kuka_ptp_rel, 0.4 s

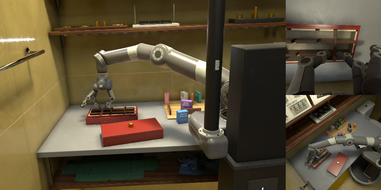R joints -39 67 21 36 -44 90 -58, 595 566 86, 1 7 -100, 13 99 7, 18, tips 0 -21 176, 30 115 165, 0 20 178, -30 118 163. Torso joints 721. Camera -865 492 606, 95 -11 -31, -13 -99 -4

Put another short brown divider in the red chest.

PTP_REL {A1 8.35, A2 -12.80, A3 3.21, A4 23.12, A5 2.39, A6 -11.52, A7 15.78}
GRIP(19.5)
SET_index({index_x 0.0, index_y 3.5, index_z -3.1})
SET_ring({ring_x 0.0, ring_y 1.5, ring_z -2.0})
